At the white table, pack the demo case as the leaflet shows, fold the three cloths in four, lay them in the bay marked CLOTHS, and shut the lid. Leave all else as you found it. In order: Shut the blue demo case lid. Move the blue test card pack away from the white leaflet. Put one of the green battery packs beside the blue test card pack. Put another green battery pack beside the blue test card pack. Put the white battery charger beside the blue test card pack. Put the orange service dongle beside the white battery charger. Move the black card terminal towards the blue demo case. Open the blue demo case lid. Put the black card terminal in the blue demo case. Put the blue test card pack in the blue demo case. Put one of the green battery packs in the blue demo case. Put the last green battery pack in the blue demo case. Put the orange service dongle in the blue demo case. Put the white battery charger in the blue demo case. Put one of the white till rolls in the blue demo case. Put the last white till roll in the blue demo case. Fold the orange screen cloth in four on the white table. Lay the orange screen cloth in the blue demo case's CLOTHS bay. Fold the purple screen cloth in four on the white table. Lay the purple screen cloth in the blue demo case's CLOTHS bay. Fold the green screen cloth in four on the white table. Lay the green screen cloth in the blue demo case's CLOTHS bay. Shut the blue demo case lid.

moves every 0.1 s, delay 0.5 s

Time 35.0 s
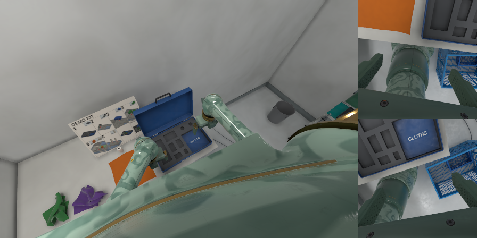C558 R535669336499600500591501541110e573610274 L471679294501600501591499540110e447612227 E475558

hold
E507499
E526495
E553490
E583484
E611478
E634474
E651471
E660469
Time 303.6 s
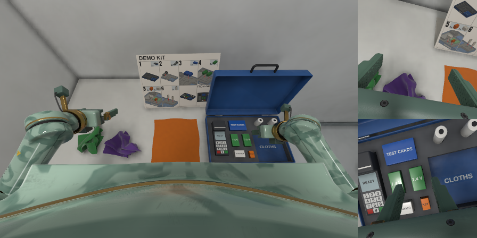C563 R590646306500594534600500498046e606595216 L427616319501574567600500498110e393595221 E500563

R491500502499495499497 L505506501498504503489
R485501504498491498500 L508510502496507505500
R480502505497487497500 L511514502494510506491
R476502506496485496500 L513517502493512507500
R474502507496484496495 L514518502493513507492
R474502506496484496500 L514517503493513507500
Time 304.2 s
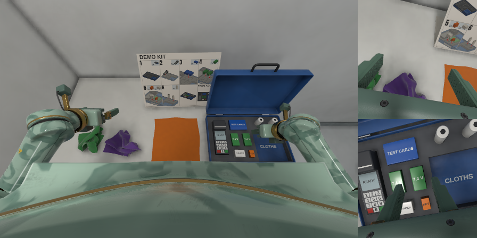C563 R589646306500594533600500500046e606595217 L428617319502575566600501496099e392595222 E500563

R474501506496484496500 L513517502493513507491
R474501506497484496500 L513517502493512508500
R474502507497484496496 L514518502493512508491
R474502507496484497500 L514517502493513507500
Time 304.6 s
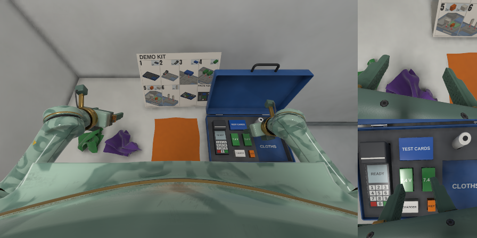C563 R579647308499596529598495521038e606597223 L433623320504581559597510480082e392596228 E500563

R474502506496484497500 L513517502493513507491
R475502506496485496500 L513517502493512507500
R475502506496485496496 L514517502493513507494
R475503508496485497500 L514517504493513506500
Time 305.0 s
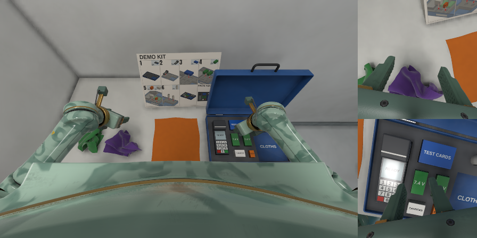C563 R569648311499597524590491542038e603600233 L438630321504586550591518462073e393597236 E500563

R476506510497485497500 L516517506493513506495
R477509512497485498500 L517517508494514504500
R478511513497486499500 L518516510494515503497
R478512514497486500500 L520516510493515503500
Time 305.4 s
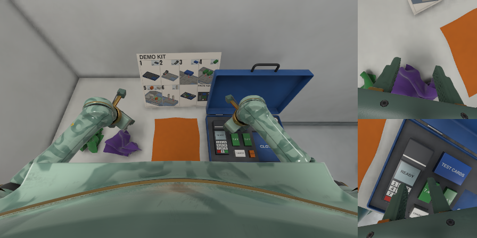C563 R556649314499599517575489565030e597603243 L445639322503592539577523441049e397599245 E500563

R479512514498487500497 L519516511493515503496
R479512514498487499500 L519516511494515502500
R479512514498487499500 L519516510494515502495
R479512514498486499500 L519517510493515502500
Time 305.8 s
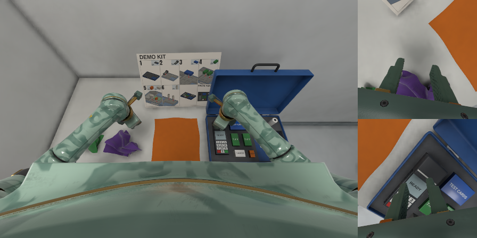C563 R546653319500599512557490582030e589604253 L452647325502596529561522424041e403601253 E500563

R479512514497486500500 L519516511494515502497
R479512515497487500500 L519516511494515502500
R479512515498487499497 L519516510494515502496
R479514513498487499500 L518517509494514502500
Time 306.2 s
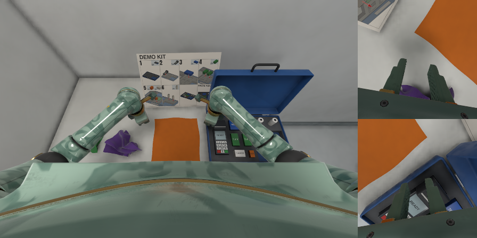C563 R537658325499600508541493591027e581604263 L460654329503598520542517411037e411601263 E500563

R482516511498488500500 L515520509495513502500
R488522508499492500500 L510525507497509502500
R492528505500495500500 L507529504498505501500
R497524502 L503524501499502500500
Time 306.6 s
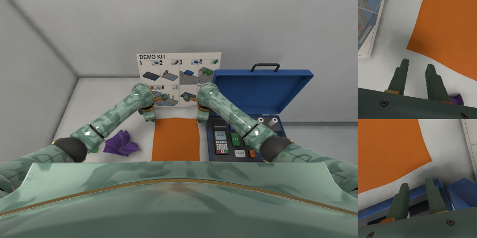C563 R527664333499600503518498598027e572601272 L470663335503600508516507402025e421600273 E500563

R499516500 L500516499500501500500
R500508500 L499508499
hold
hold
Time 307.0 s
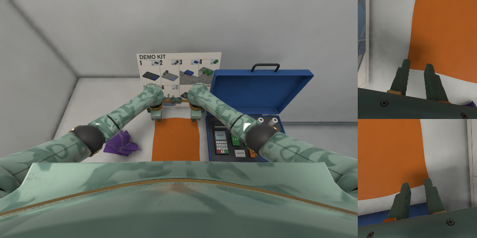C563 R520674337500600500503500600024e561597280 L476673338500600500499500400025e433597281 E500563

R500499499
hold
hold
R500501500 L500501500
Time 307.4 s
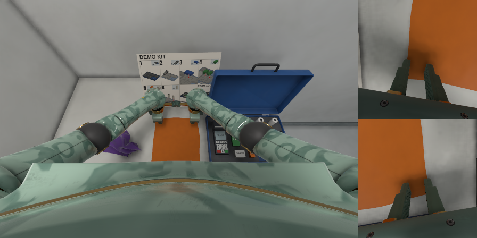C563 R520680338500600500502500600024e556596282 L477680338500600500498500400025e439596283 E500563

R500503500 L500502500
R500504499 L500504499
R500505499 L500505499
R500506499 L500506499
R500505499 L500506499
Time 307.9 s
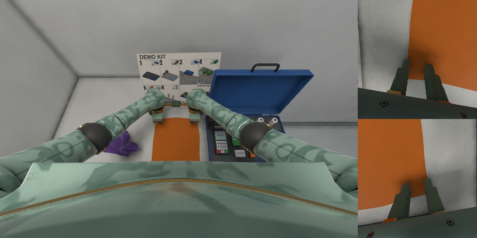C563 R520680338500600500502500600024e557596282 L477680338500600500498500400025e439596283 E500563

R500504499 L500504499
R499503499 L500503498500500500497
hold
R500503499499500500500
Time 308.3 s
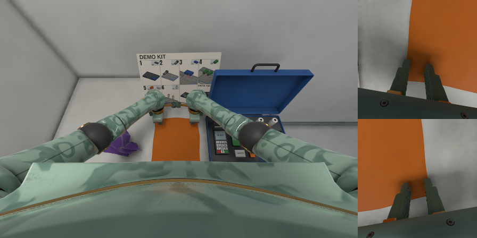C563 R520682337500600500502500600024e555596282 L477681338500600500498500400025e440596283 E500563

hold
hold
hold
L500503499499500500503
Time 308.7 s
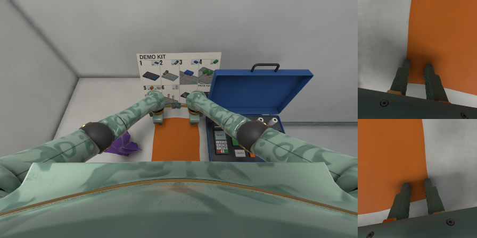C563 R520683338500600501502499600024e554595283 L476683338500600500498500400022e441596284 E500563

hold
L500503499
L500503499500500500497
hold
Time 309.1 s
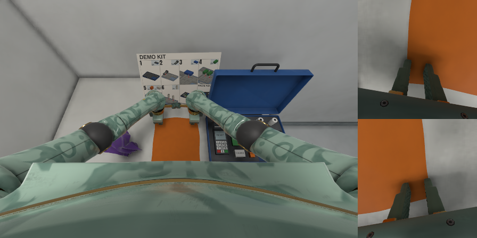C563 R520683338500600500502500600024e554595283 L476683338500600500498501400022e441596284 E500563

hold
R500503499500500500494 L500503499499500500496
hold
R500503499 L500503498
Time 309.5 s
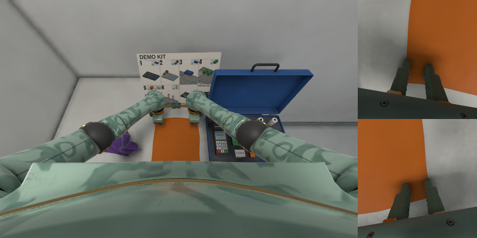C563 R520683338500600500502500600024e554595283 L476683338500600500498500400024e441596284 E500563

hold
R500502499499500500494 L500503498500500500494
hold
R500502498500500500497 L500503498499500500497
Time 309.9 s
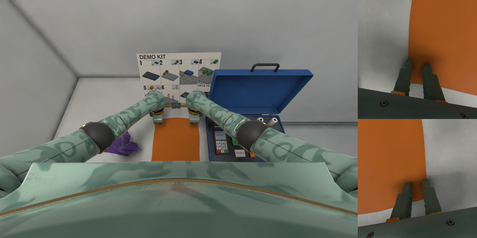C563 R520683338500600501502499600018e554595283 L477683338500600500498500400019e441596284 E500563

hold
hold
hold
R500502498499500500497 L500502497499500500497
R500502498499500500506
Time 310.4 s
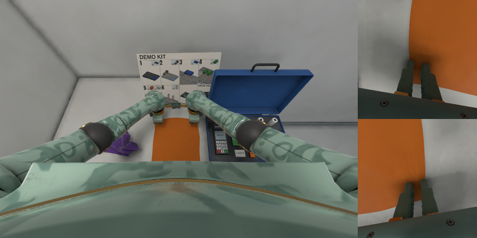C563 R520683338500600500502500600013e554595283 L477683338500600501498501400013e440596283 E500563

hold
hold
R501502498500500500497 L500502498500500500497
hold
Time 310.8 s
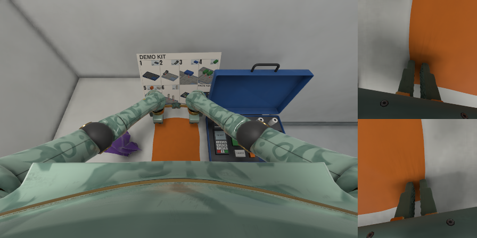C563 R520683338500600501502499600005e554595283 L477683338500600500498500400006e441596284 E500563

hold
hold
hold
hold
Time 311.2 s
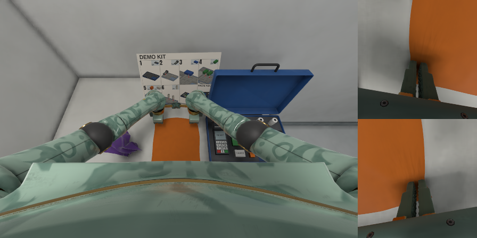C563 R520683338500600500502500600006e554595283 L477683338500600500498500400000e441596284 E500563

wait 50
R501500498 L499500497
R501498498499500500514 L499498497499500500514
R500495497 L500495497
R499493495500500500540 L500493495500500500540
R500494493500500500529 L500495493500500500529
R501497492500500500515 L500498492500500500515
R500499493 L500499493
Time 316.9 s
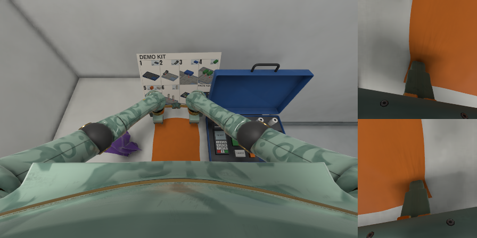C563 R520683337500600500502500600000e555595282 L477683338500600501498501400000e440596283 E500563

R500499495 L500500495
hold
hold
hold
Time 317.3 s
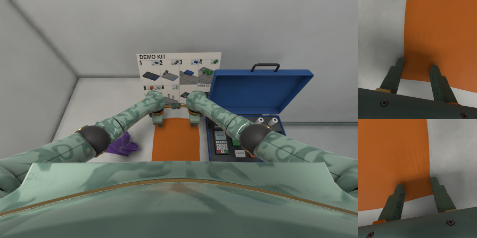C563 R520681336500600500502500600043e557597280 L476681336500600500498500400043e437598281 E500563

R500501500
R500502499 L500501499
R500503499 L500503499
R500504499 L500504499
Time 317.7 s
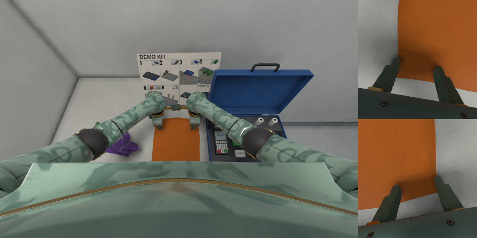C563 R520680333500600500502500600055e559599278 L476681334500600500498500400056e436599280 E500563

R500505500 L500504499
R500505500 L500505499
R500503499 L500504499
R499502499 L500502499
R500503500500500500497
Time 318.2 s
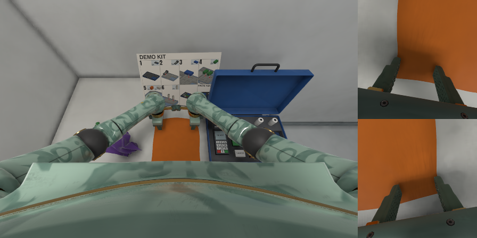C563 R520681333500600500502500600055e559598278 L476681333500600500498500400056e436599280 E500563

R500502499500500500490
hold
R500502499500500500509
hold
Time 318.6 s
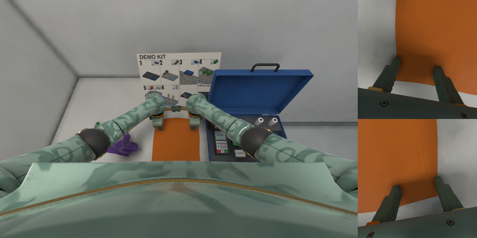C563 R520683333500600500502500600056e558598279 L476683334500600500498500400056e437599280 E500563

hold
R500503499499500500492 L500502499499500500491
hold
R500502499500500500497 L500502499500500500500
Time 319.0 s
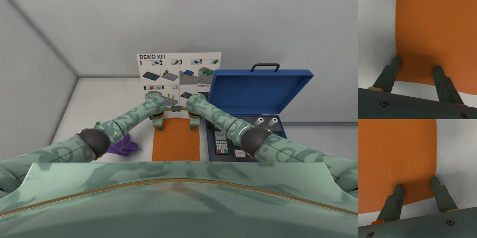C563 R520683333500600500502500600046e558598279 L477683334500600500498500400056e437599280 E500563

hold
L500502499500500500497
L500502499499500500509
R501502498499500500494 L500502499499500500494
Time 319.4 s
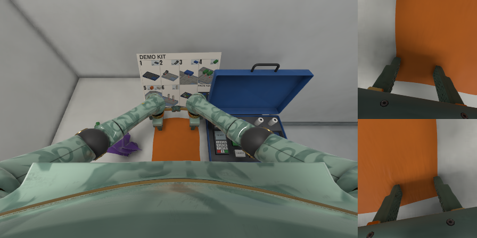C563 R520683333500600500502500600047e557598279 L477683334500600500498500400047e437599280 E500563

hold
hold
R501502499500500499497
hold
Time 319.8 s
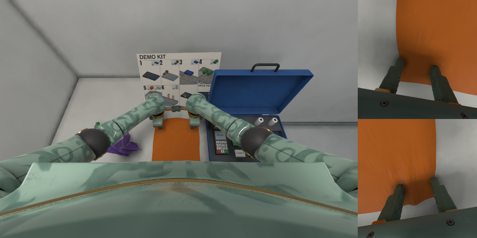C563 R520683333500600500502500600044e558598279 L477683334500600501498501400044e437599280 E500563

hold
hold
hold
hold
